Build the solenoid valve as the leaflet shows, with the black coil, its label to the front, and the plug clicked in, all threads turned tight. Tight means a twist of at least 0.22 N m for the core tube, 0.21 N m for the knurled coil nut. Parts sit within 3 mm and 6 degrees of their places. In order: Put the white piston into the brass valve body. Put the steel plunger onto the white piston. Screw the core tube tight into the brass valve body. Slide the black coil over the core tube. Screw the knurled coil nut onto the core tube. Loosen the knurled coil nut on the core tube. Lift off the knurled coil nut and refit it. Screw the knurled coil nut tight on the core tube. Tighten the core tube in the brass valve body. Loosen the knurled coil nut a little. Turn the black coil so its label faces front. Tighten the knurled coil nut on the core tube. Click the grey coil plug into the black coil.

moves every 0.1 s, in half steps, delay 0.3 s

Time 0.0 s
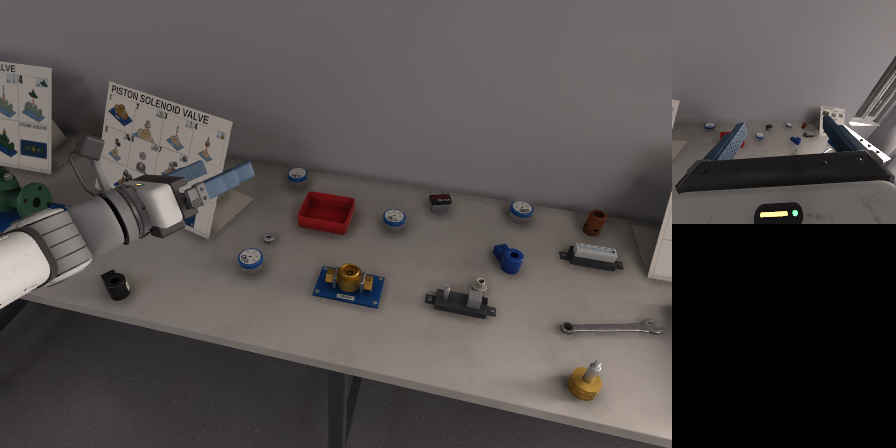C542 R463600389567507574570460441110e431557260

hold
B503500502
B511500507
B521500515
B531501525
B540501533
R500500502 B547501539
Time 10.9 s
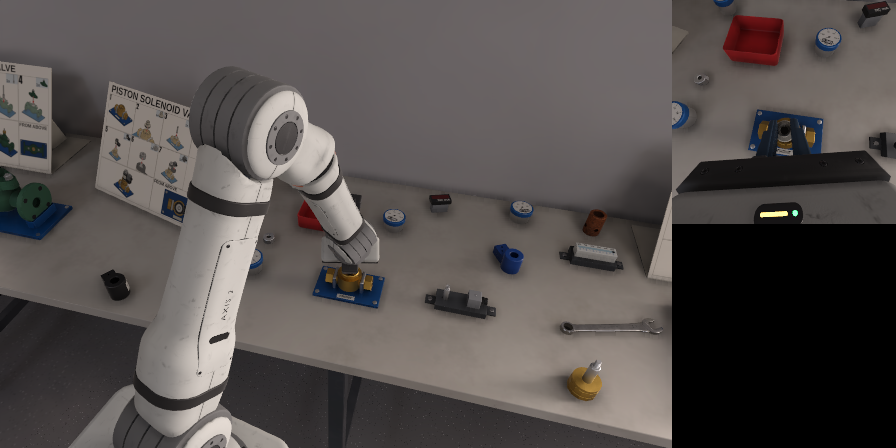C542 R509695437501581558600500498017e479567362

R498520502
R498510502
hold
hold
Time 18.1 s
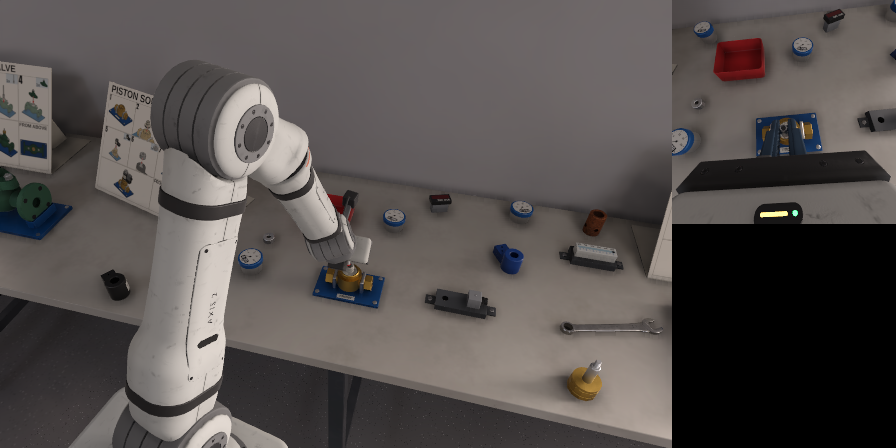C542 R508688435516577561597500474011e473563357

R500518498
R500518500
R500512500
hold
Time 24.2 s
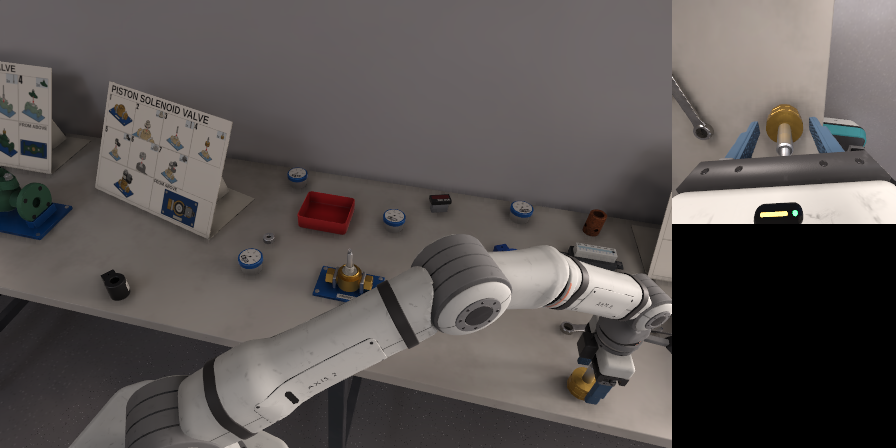C542 R620712374499600500479500402071e539614349

R498498498500500498460
R498498498500500500460
R500498500500500500460
R502500500500500500460
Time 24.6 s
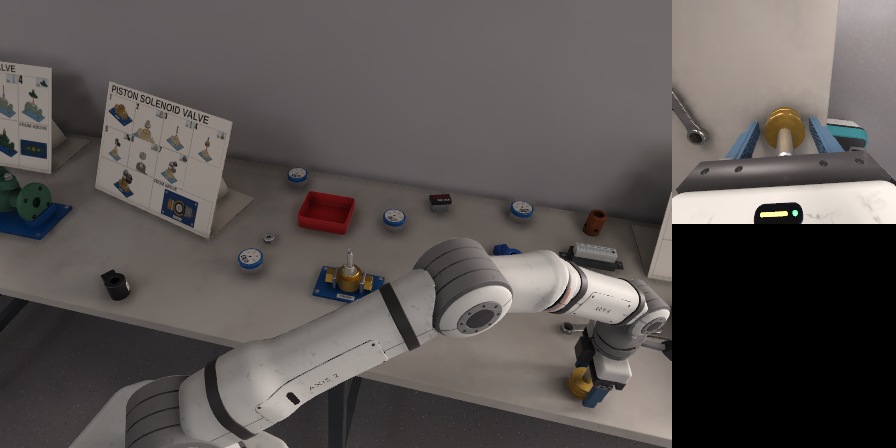C542 R620714374500600500479500402071e539615349

R500500500500500500460
R500500500500500500490
R500500500500500500490
R500500500500500500490
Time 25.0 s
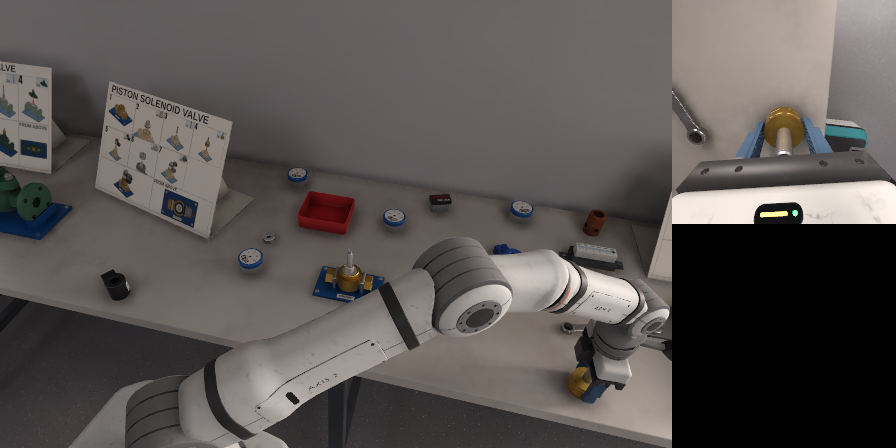C542 R620714373500600500479500402053e539615349

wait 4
R496480502
R486458509502500498500
R467432519502498498500
R443422530500496500500
R426424541500494500500
R414436547500492502500
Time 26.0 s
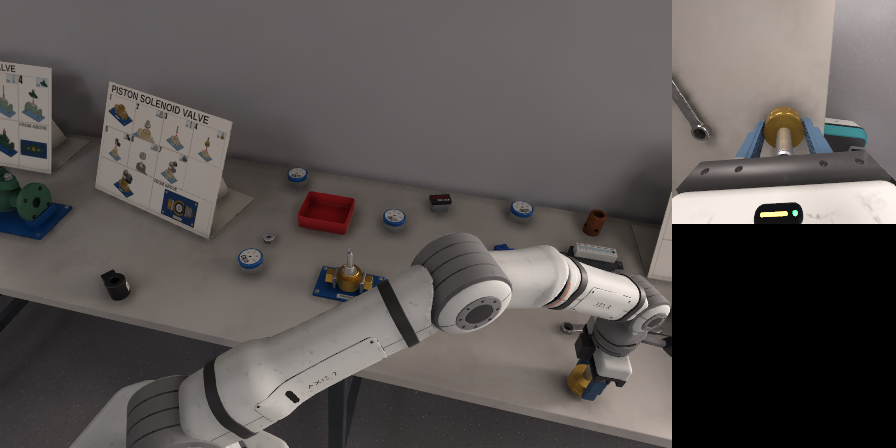C542 R619711374500600500479500402053e538611349

R406446550498490502500
R404454552498490504500
R402458554498488504500
R402462554500488502500
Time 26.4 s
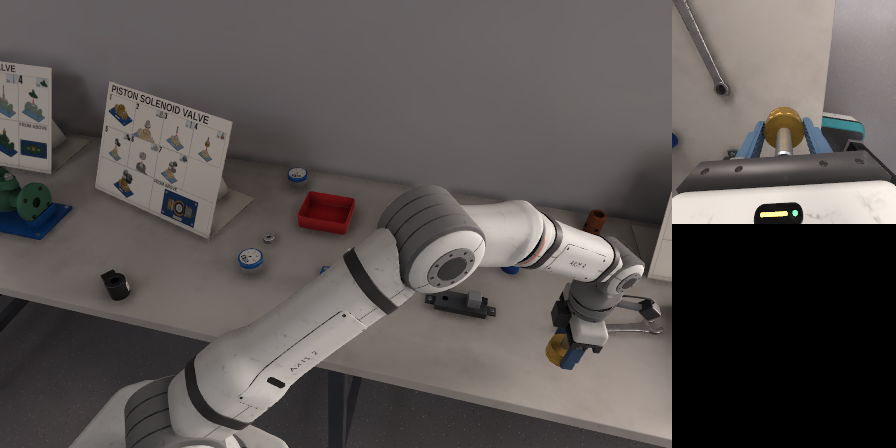C542 R605696382501600500483501401053e526595351

R400466554500486502500
R400470554500486502500
R400474556500484502500
R400476556500484500500
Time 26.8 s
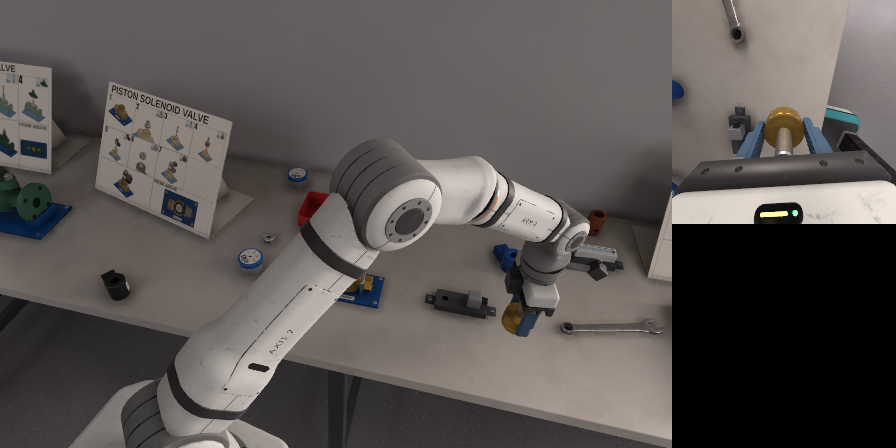C542 R585688393499600499492499400053e513583355

R398478556500484500500
R398478556500482500500
R400482556500480500500
R400484556502480500500
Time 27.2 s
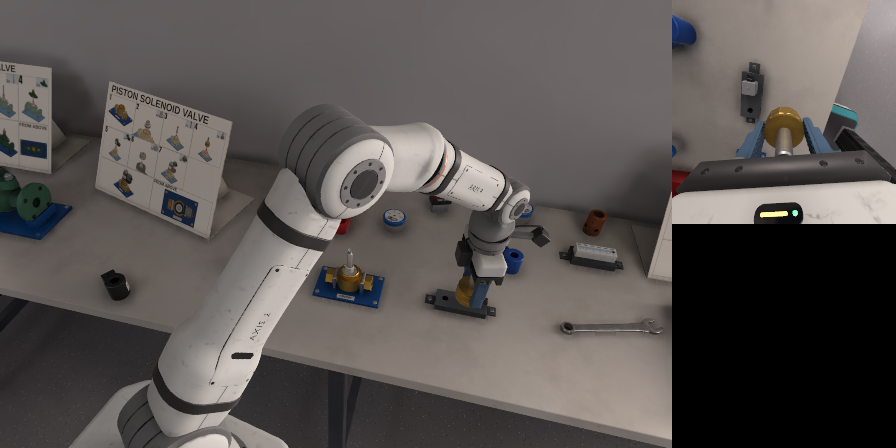C542 R564682405499600499503499400053e500575358

R398488556502480500500
R398490556502480500500
R398494558502480500500
R402496556502480500500
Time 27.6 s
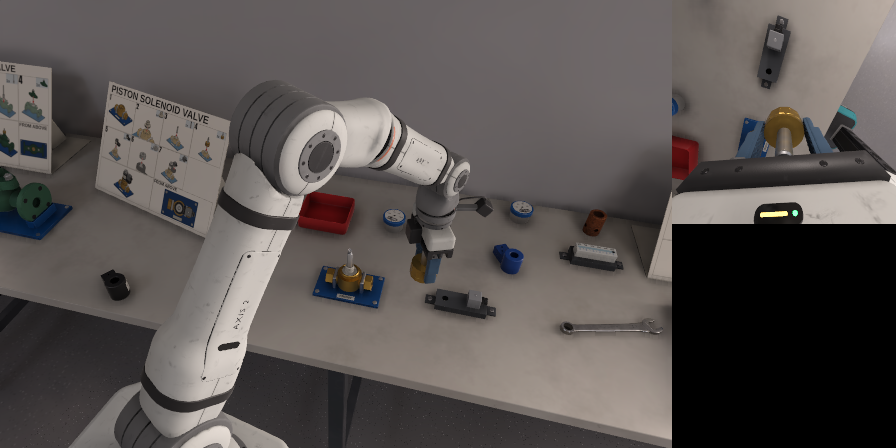C542 R543679417500600499516499401053e488570360

R416500547502482500500
R431504537500486500500
R449506528500490502500
R463508521500492502500
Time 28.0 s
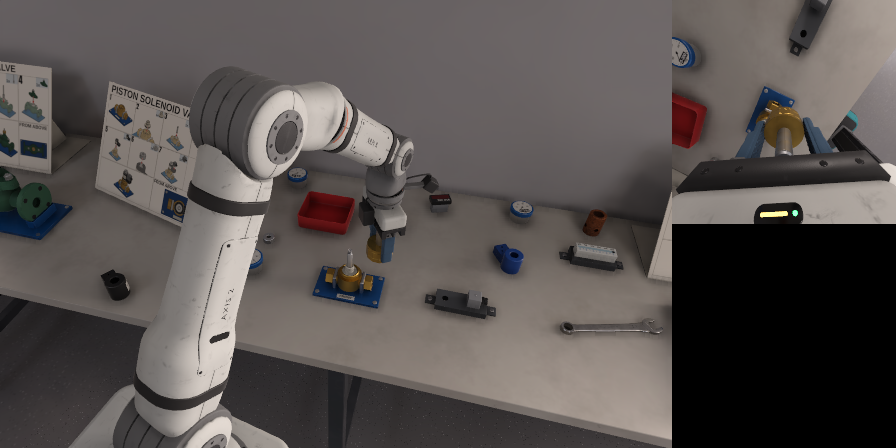C542 R522678429501600500530500405053e478567363

R480504513
R494500504500498500500
R500498500
hold
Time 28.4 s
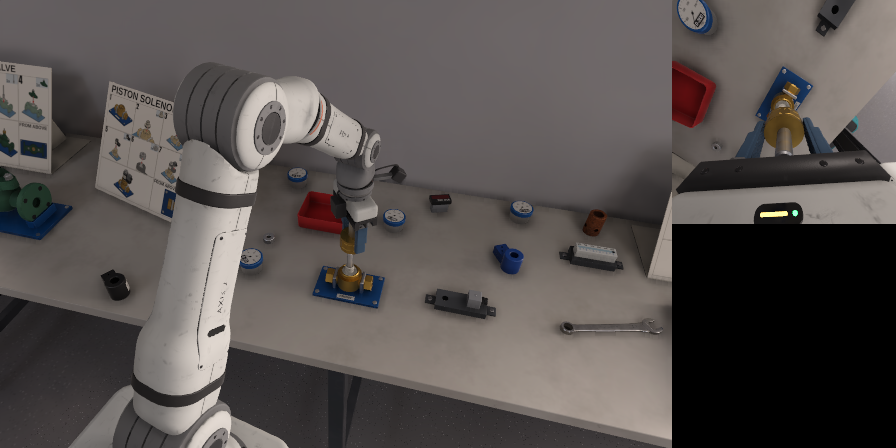C542 R510680435500600500538500408053e474568366

R500500498
R502508498
R504520496
R504528498
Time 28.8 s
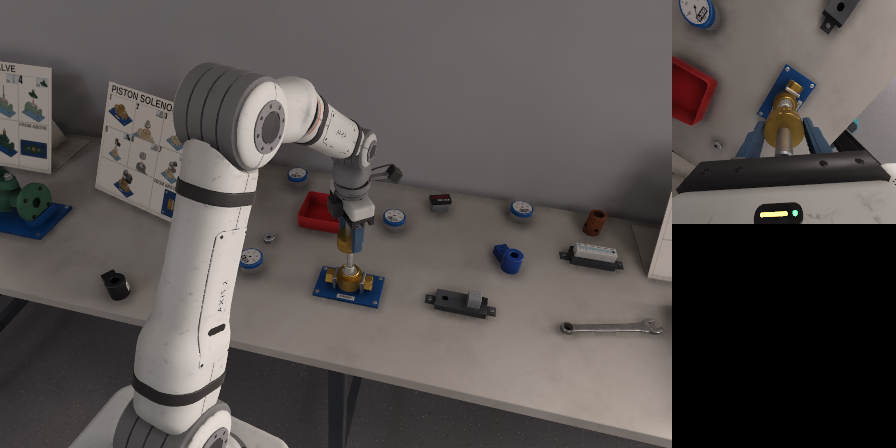C542 R509680436500600500539500408053e474568367

R502530498
R500536500
R500542498
R500546500
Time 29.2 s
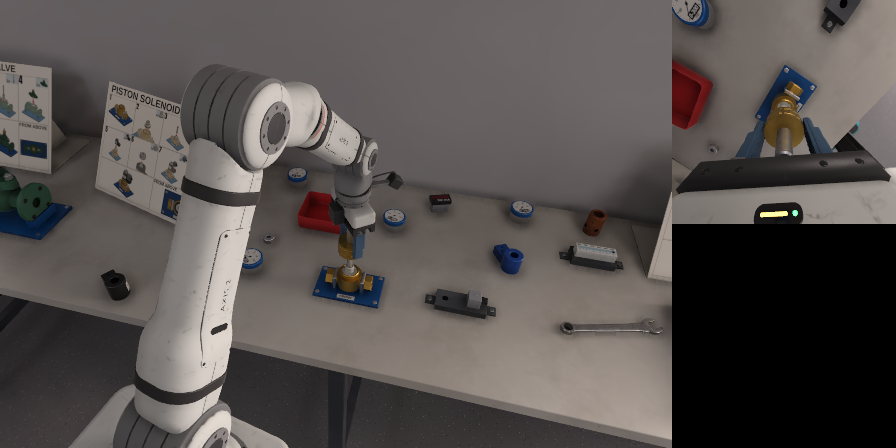C542 R510685435500600500539500408053e475569369

R500544500
R500534500
R500524498
R500516498
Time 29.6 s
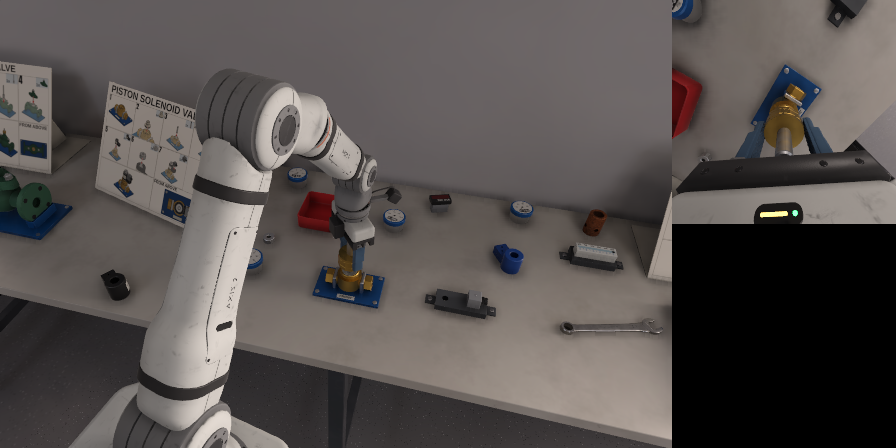C542 R510695435500600500539500408053e477572373

R500514498
R500508500
hold
hold
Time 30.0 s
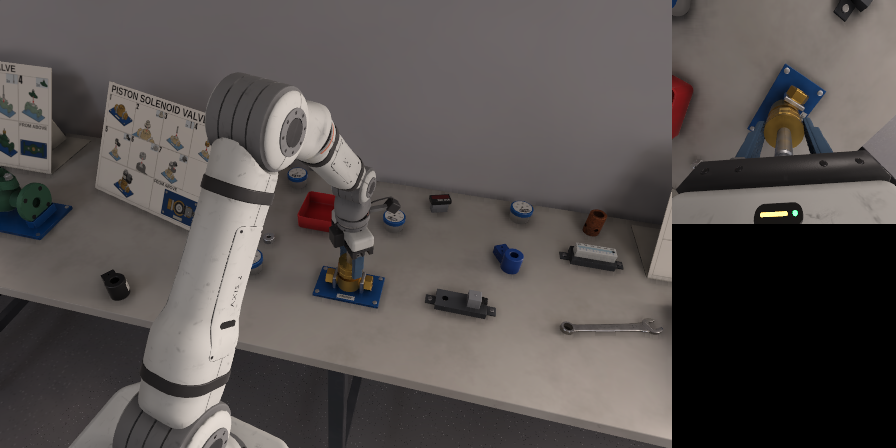C542 R510700435500600500539500408053e479575376

R500504498500544500500
R500502498500590500500
R500502498500612500500
R500502498500614502500
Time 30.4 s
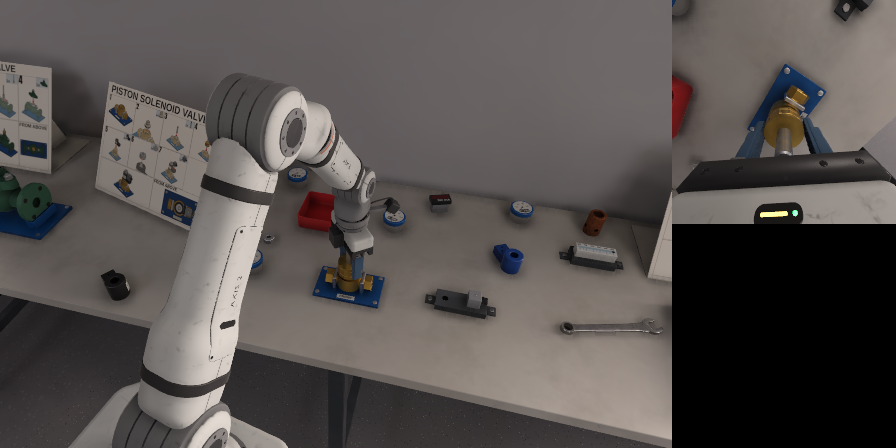C542 R510700435501600500537500407053e479575376

R500502500502614502500
R500502500502614500500
R500502500502614500500
R500502500502614500500
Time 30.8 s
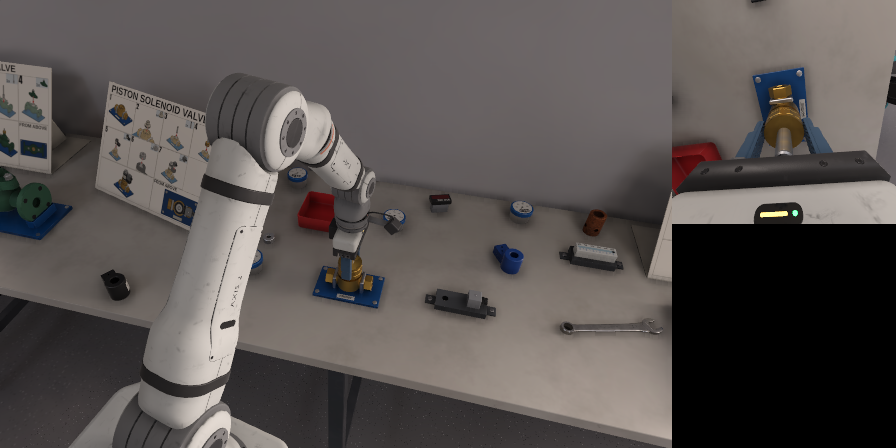C542 R510700435500600500460500408053e479575376

R500502502502614500500
R500502502502614500500
R500502502502612500500
R500502502502612500500
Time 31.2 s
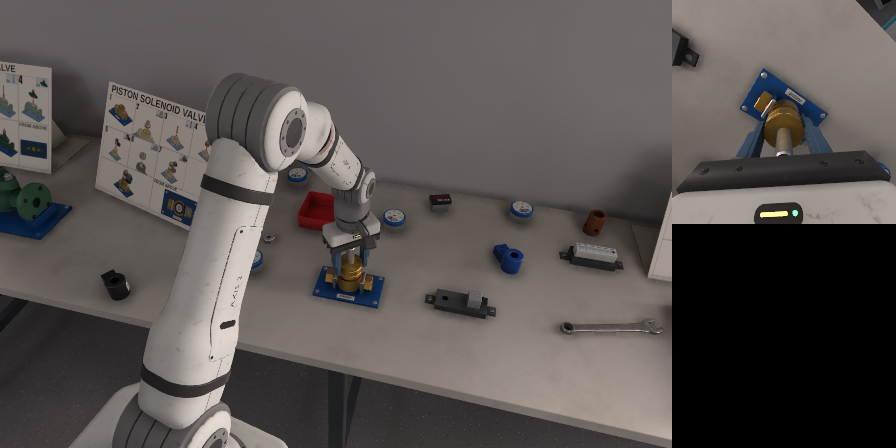C542 R509700435500600500406500467053e479575376

R502502502502614500500
R502502502502614500500
R502502502502614500500
R502502502502614500500
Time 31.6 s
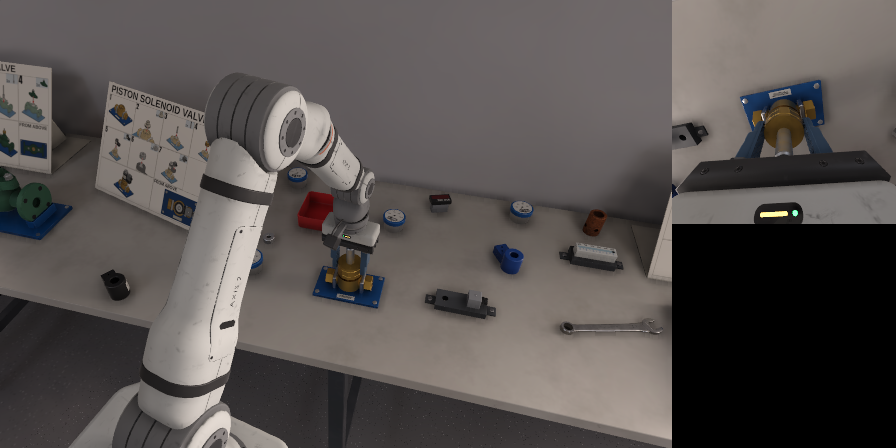C542 R509700435501600500411500546053e479575376

R504502502502614502500
R504502502502614502500
R504502502502614500500
R504502502502614500500
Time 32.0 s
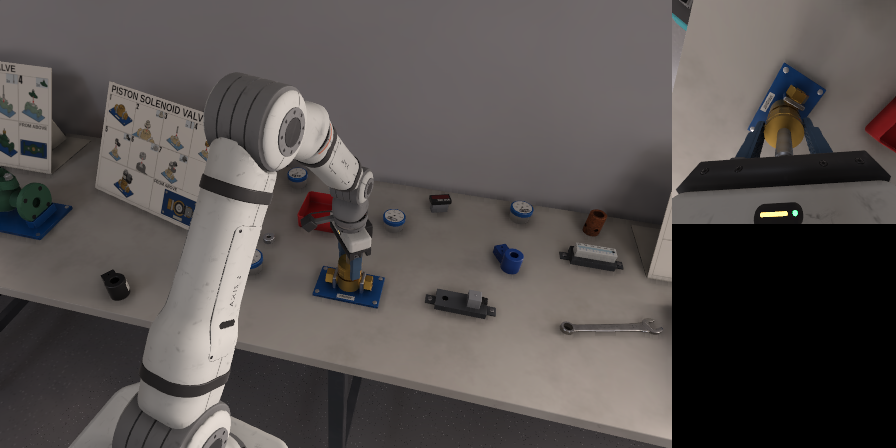C542 R509700435501600500473501596053e479575376

R502502502502612500500
R502502502502612500500
R502502502502614500500
R502502502502614500500
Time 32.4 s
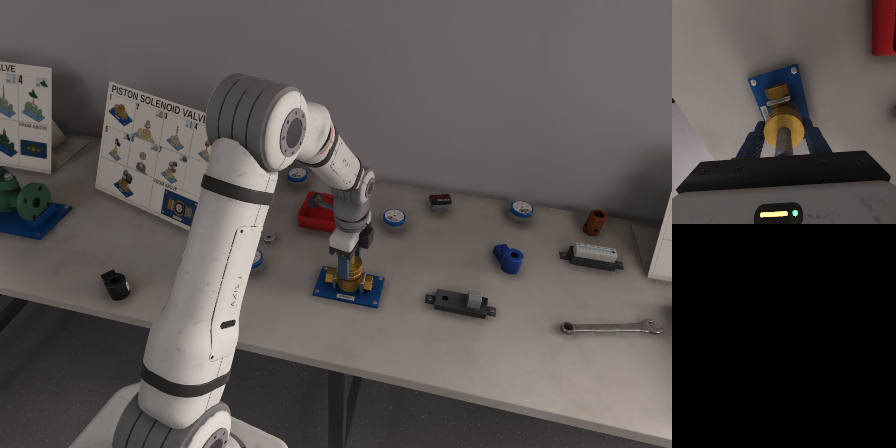C542 R509700435501600499552500586052e479575377

R502502502502614500500
R502504502502606500512
R502504502502568498500
R502504502502526498500
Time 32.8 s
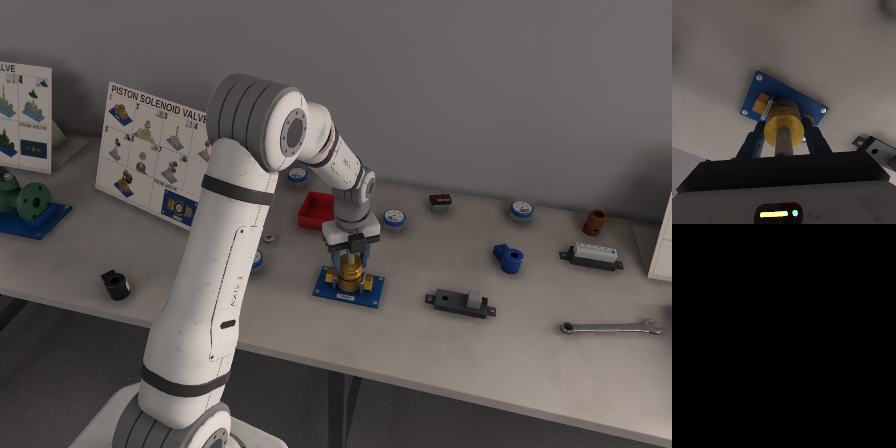C542 R509700435500600499598500521052e479575377

hold
R500498498502492500500
R500498498500454500500
R500500498500414500500
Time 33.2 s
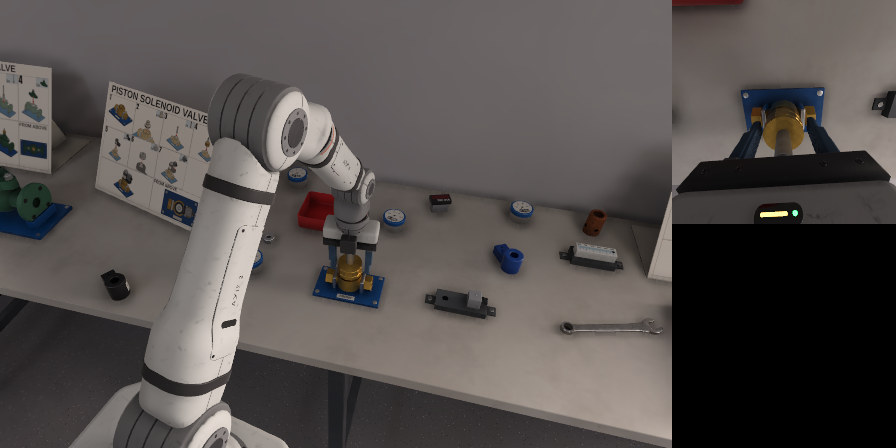C542 R509701436501600500598499481064e479576377

R500500500500392500500
R500500500500386500500
R500498500500386498500
R500500500500386498500
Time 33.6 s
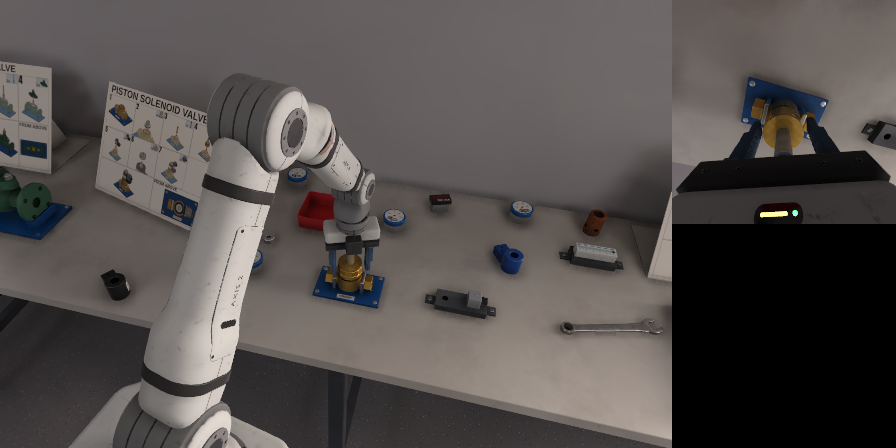C542 R509701435501600500598499522064e479575377

R500500500498386500500
R500500500498386500500
R500500500500386500500
R500498498500386500500
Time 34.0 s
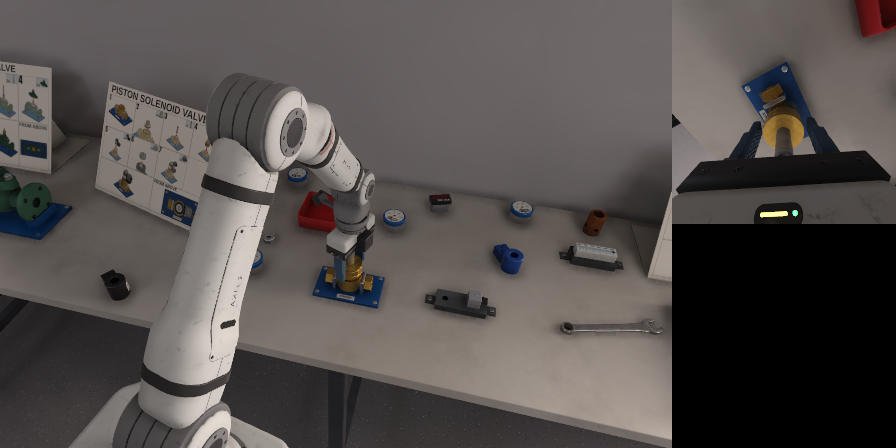C542 R509701435501600501550499587064e479575376

R500498500500388498500
R500500500500388498500
R500500500498386498500
R500500500498386500500
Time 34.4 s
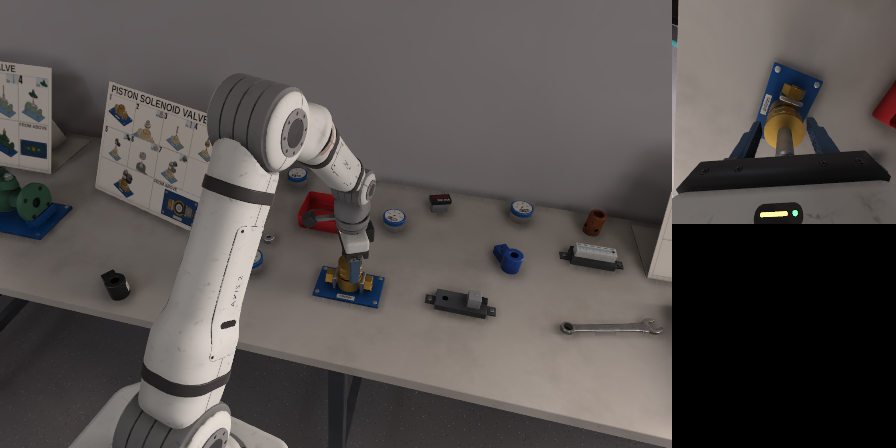C542 R510701435500600500470500595064e479575377

R500500500498386500500
R500500500500386500500
R500498500500386500500
R500500500500386498500
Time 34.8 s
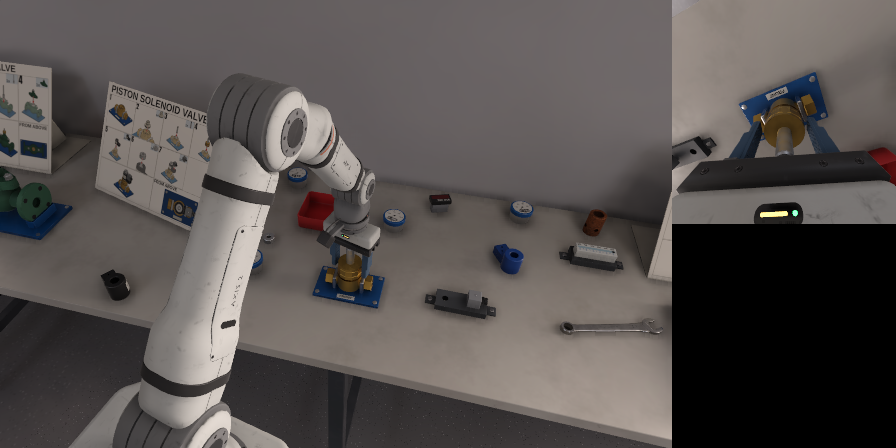C542 R509701435500600500410500543064e479575377

R500500500500386498500
R500500498500386500500
R500498500500388500500
R500500500500388498500
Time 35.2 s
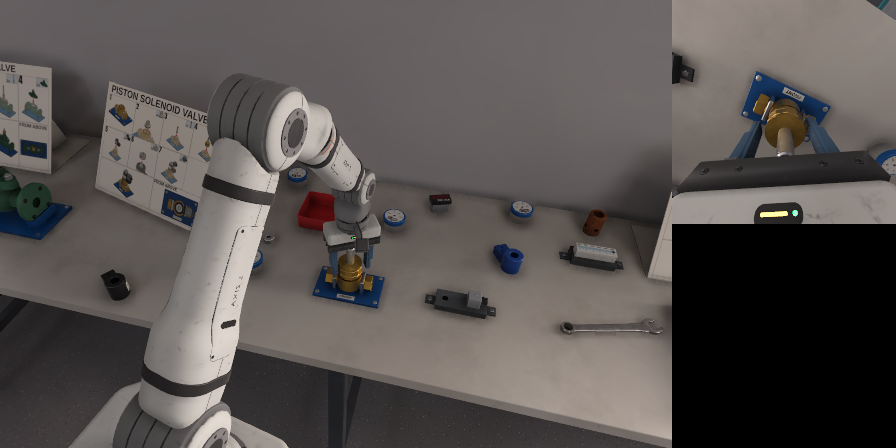C542 R510701435501600500407501463064e479575377

R500500500500386498500
R500500500498386498500
R500498500498386500500
R498500500500386500500
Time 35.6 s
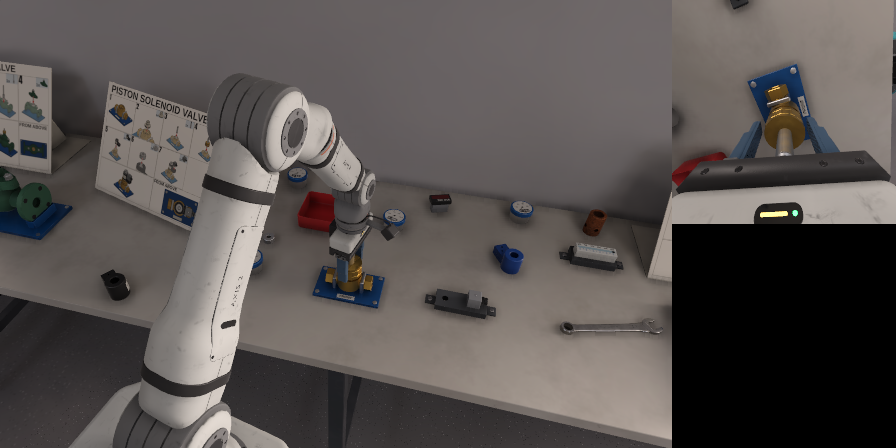C542 R509701435501600500463501407064e479575377

R500500498500386500500
R500500498500394498500
R500498500500432500500
R500500500500474500500
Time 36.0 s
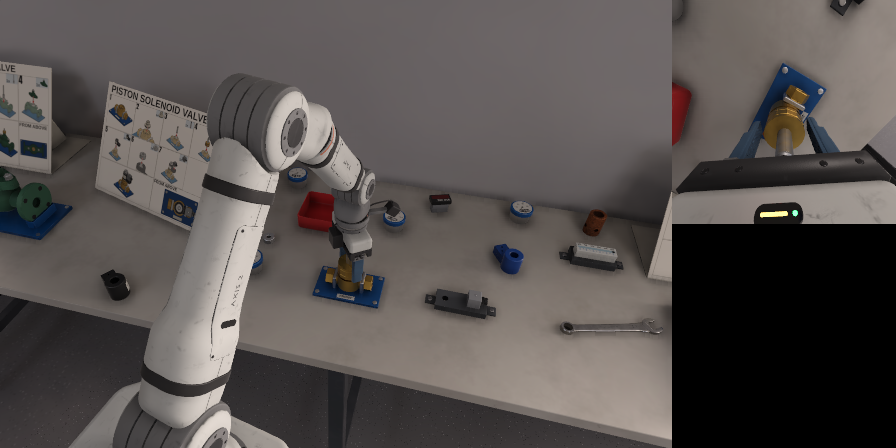C542 R509701435500600500544500410064e479575377

hold
R500500500500500500460
R500498500500500500460
R500498500500500500460
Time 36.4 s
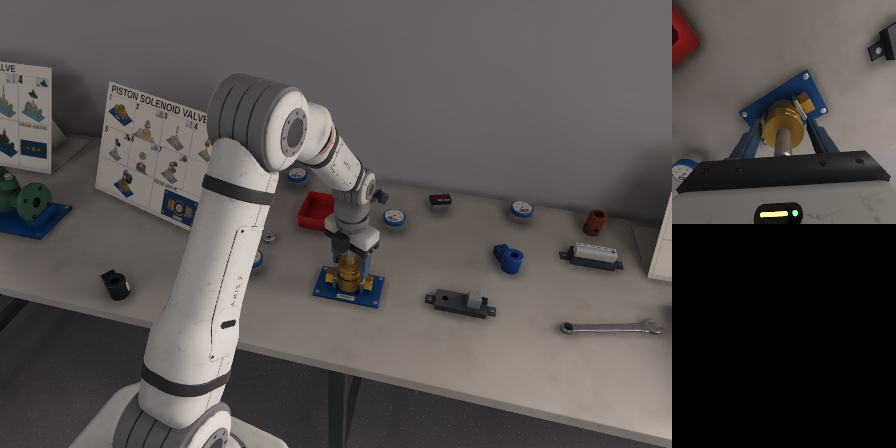C542 R510701435501600500576500435064e479575377

R500500500500502500460
R500500498500502500460
R500502498500500500490
R500502498500500500490
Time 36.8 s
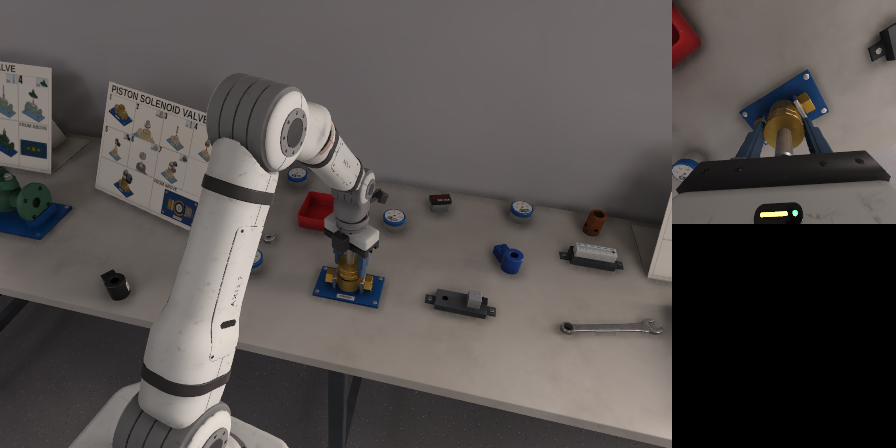C542 R509701435501600500576500435053e479575377

R500502498500500500490
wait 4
R500502498500546500500
R500502498500592502500
R500502498500612502500
R500502500500614502500
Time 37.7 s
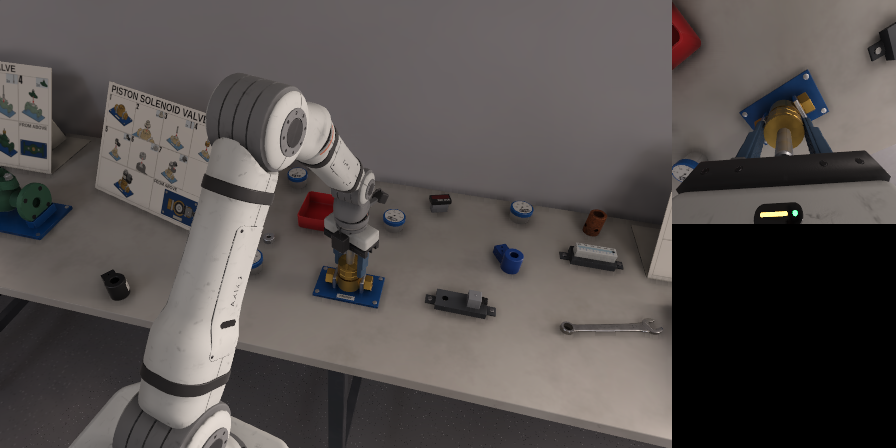C542 R509701435501600500576500435052e479575377

R500502500502616500500
R500502500502616500500
R500502500502614500500
R500502500502614500500
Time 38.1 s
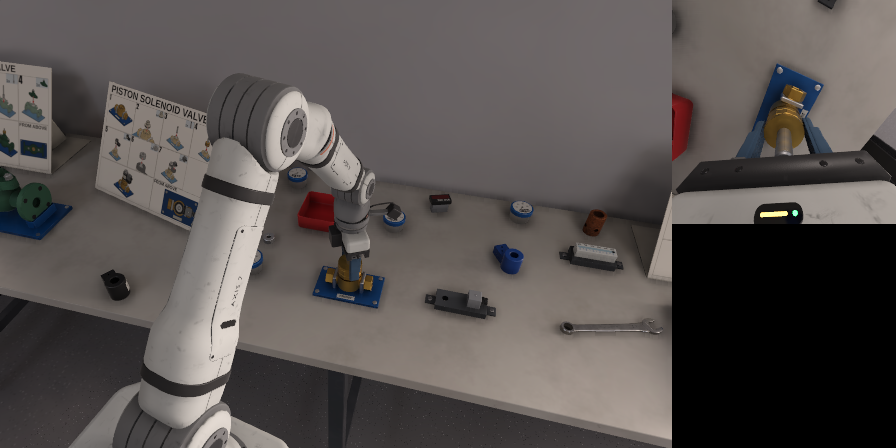C542 R509701435500600500514500401052e479575377

R500502502502614500500
R500502502502614500500
R500502502502616500500
R502502502502616500500
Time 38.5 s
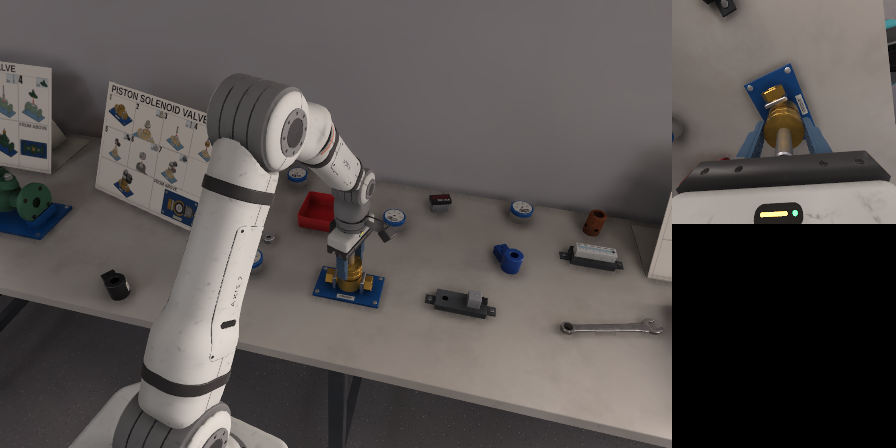C542 R509701435500600499437500423052e479575377

R502502502502614500500
R502502502502614500500
R502502502500614500500
R502502502500614500500
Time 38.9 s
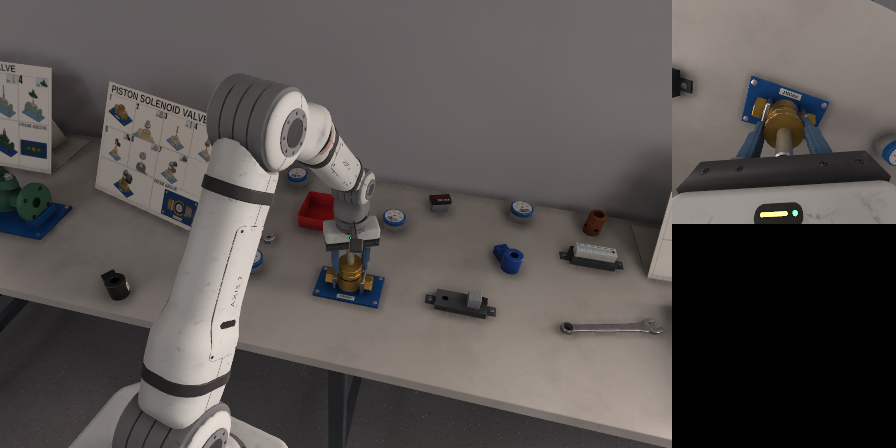C542 R509701435500600500400500494052e479575377

R502502502502616500500
R504502502502616500500
R504502502502614500500
R504502500502614500500
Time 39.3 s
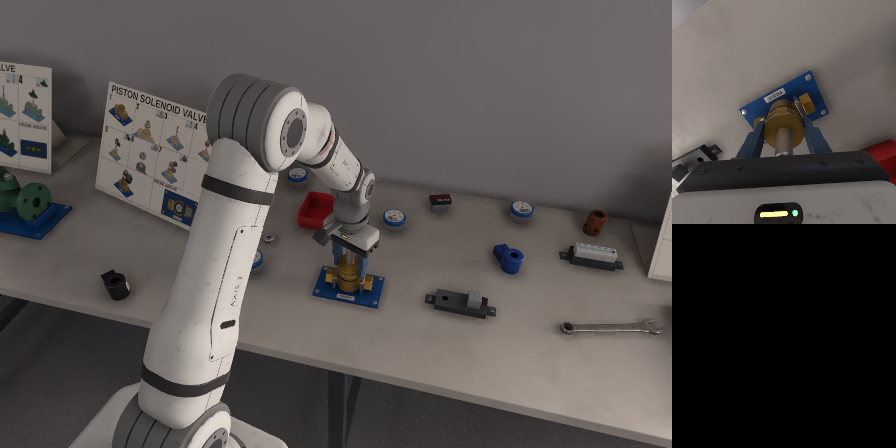C542 R509701435500600500427500569052e479575377

R504502500502614500500
R504502500502616500500
R504502500502616500500
R504502500502614500500
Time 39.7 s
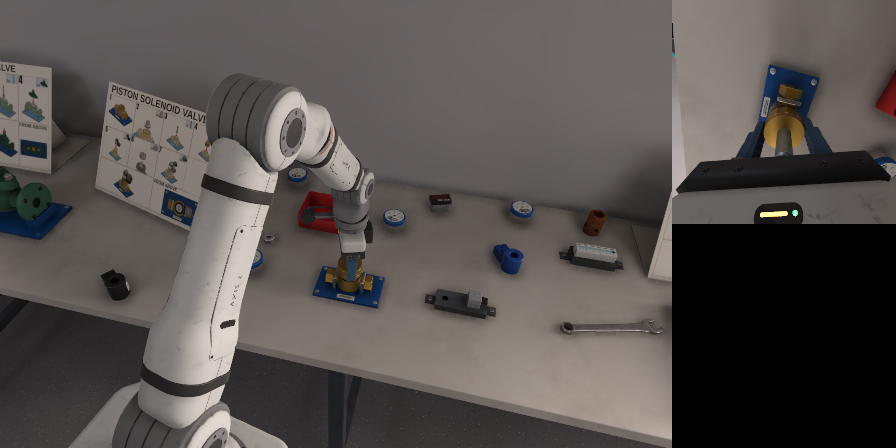C542 R509701435501600499501501600052e479575377

R504502500502614500500
R504502500502614500500
R502502500502616500500
R502502500502608500512
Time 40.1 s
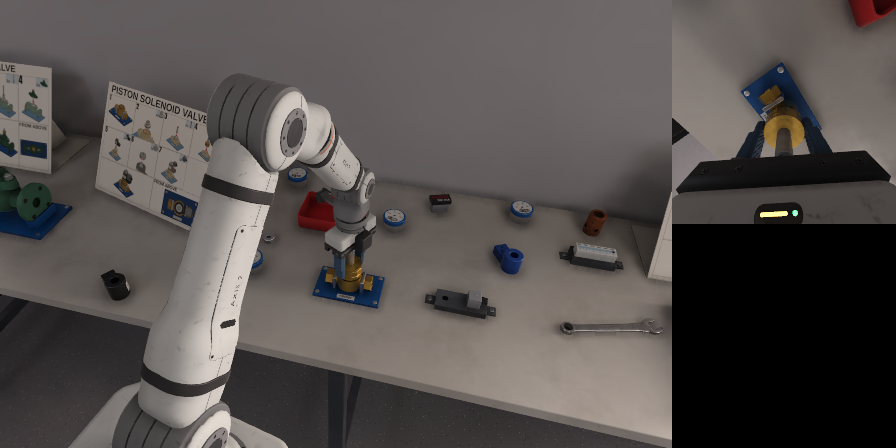C542 R509701435500600499574500567052e479576377

R502502500502568500500
R502502500502528498500
hold
R500498500500492500500
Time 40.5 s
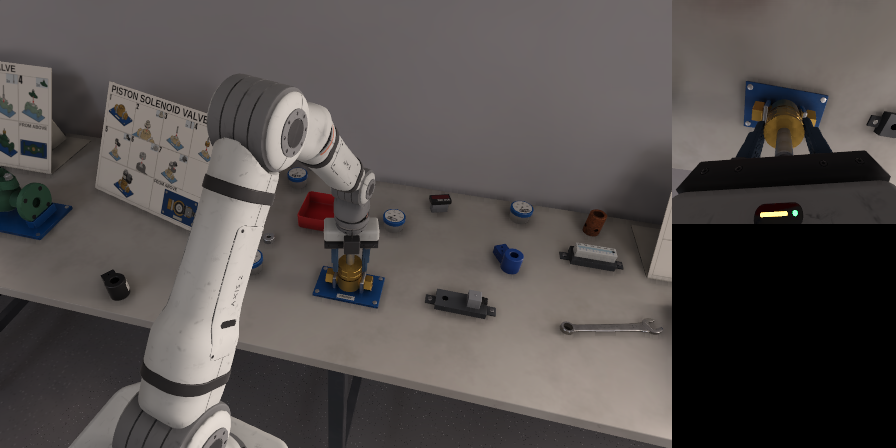C542 R509701435500600500600500493053e479576377

R500498500500452500500
R500500500500412500500
R500500500500392500500
R500500500500388500500
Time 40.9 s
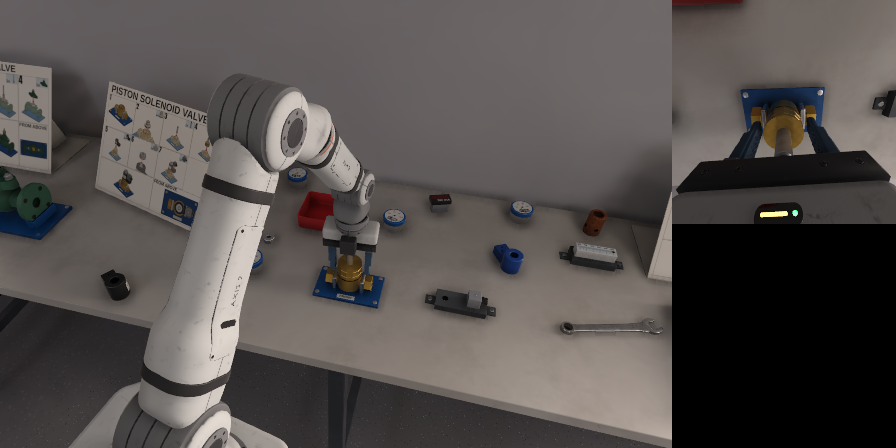C542 R509701435501600500598499483064e479576377

R500500500500386498500
R500500498500386498500
R500498500498386500500
R500498500498386500500
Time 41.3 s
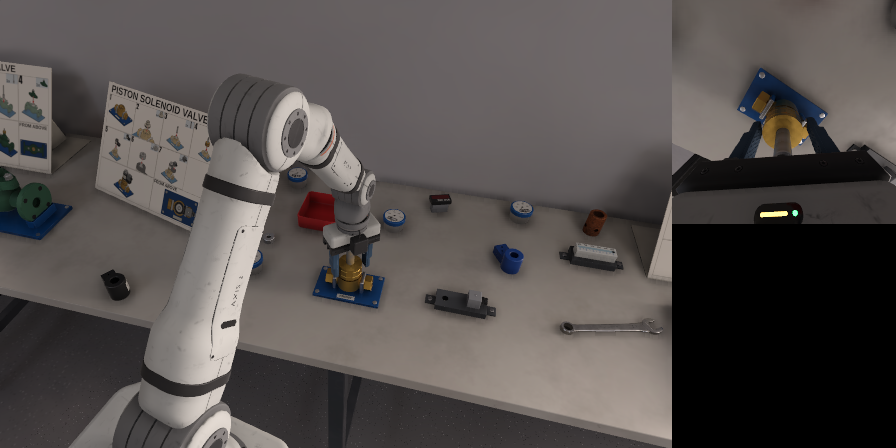C542 R510701435500600500586500551064e479576377

R500500500500386500500
R500500498500386500500
R500500500500386498500
R500500500500386498500
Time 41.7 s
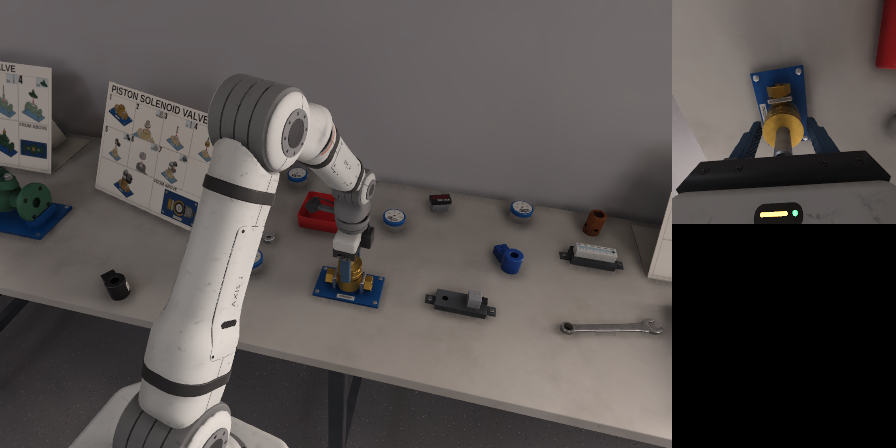C542 R510701435500600500521500598064e479576377

R498500500498388500500
R500498500498388500500
R500500500500386500500
R500500500500386498500
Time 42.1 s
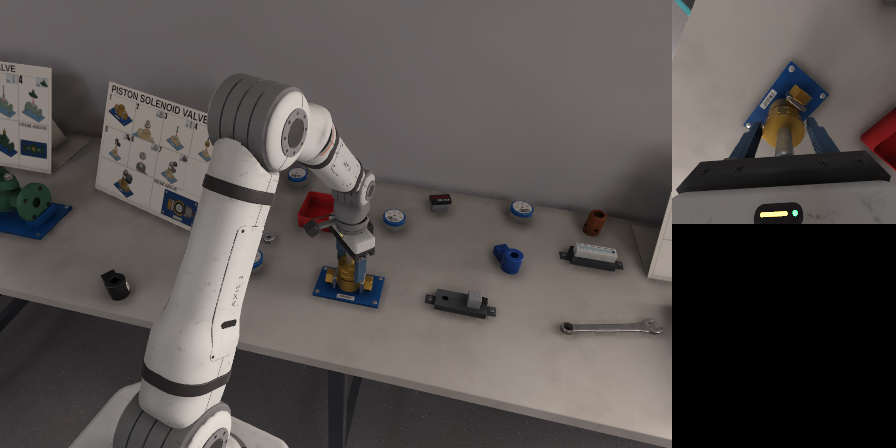C542 R509701435501600501442500582064e479575377

R500500498500386498500
R500500500500386498500
R500500500498386500500
R500498500498386500500
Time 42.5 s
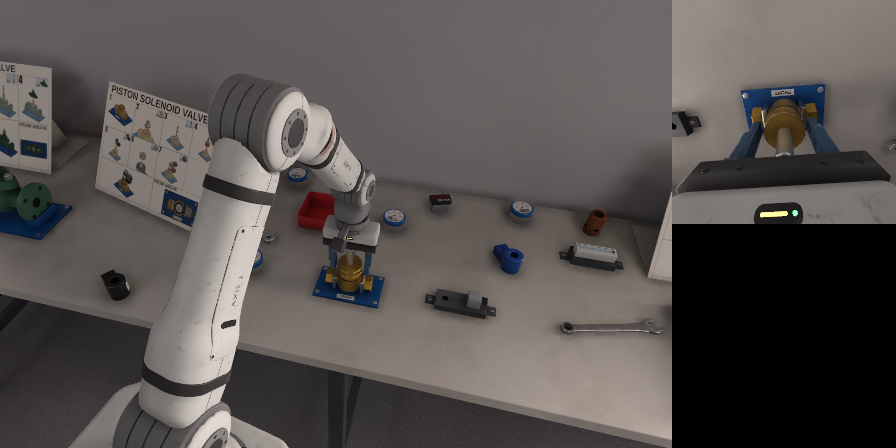C542 R509701435500600500401500514064e479576377

R500498500500386500500
R500500500500388498500
R500500500500388498500
R500500500500386500500
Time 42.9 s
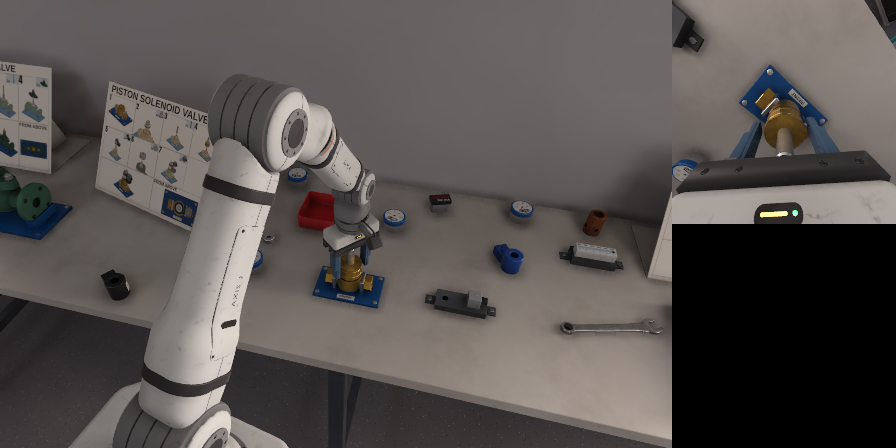C542 R509701435500600500423500437064e479576377

R500500498500386500500
R500500498500386500500
R500498500500386498500
R500498502500394498500
